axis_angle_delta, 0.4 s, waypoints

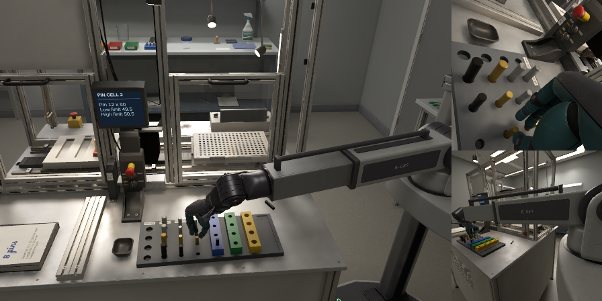R 811 -136 960, 0 0 -100, 50 -87 0, 12, tips 15 34 122, 24 62 123, 6 61 123, -8 31 78, -19 32 70. Base. Camera 1042 682 1718, -32 -81 -49, -94 35 2

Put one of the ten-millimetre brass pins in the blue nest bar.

position: -0.1 0.1 -1.4; rotation: -0.63 -0.77 0.03 0.1; gripper: 0.8; thumb: 0.0 0.3 0.0; index: 0.0 -0.3 -0.1; middle: 0.0 -0.5 -0.1; ring: 0.0 0.0 -0.1; little: 0.0 0.0 0.0
base: 0.0 0.0 0.0
